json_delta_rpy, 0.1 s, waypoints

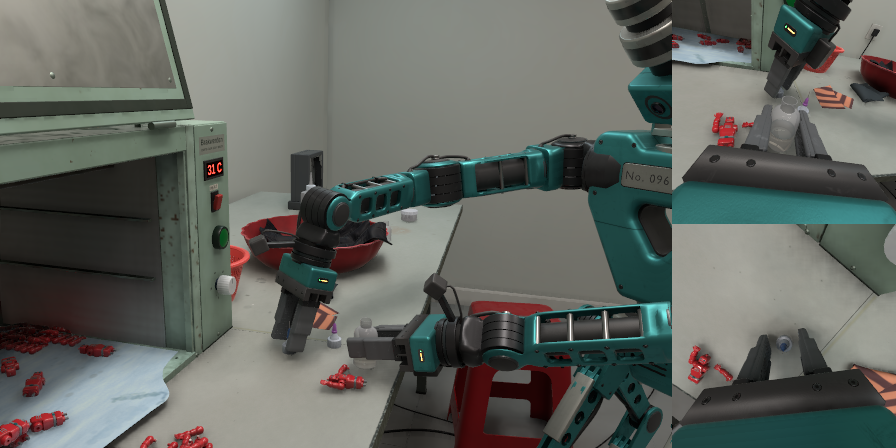R 695 -198 774, 31 1 -95, 5 -100 1, 40. L 615 -109 787, 57 -80 -21, -81 -58 0, 34. Camera 1035 559 1150, -47 -85 -23, -88 48 1

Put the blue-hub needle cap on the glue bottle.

{"right": {"position": {"x": -0.2, "y": 0.2, "z": -5.6}, "rotation": {"roll": 0.0, "pitch": -0.1, "yaw": 0.0}}, "left": {"position": {"x": -0.2, "y": 0.0, "z": 0.8}, "rotation": {"roll": -0.2, "pitch": -0.1, "yaw": -0.1}, "grip": 0.30}}
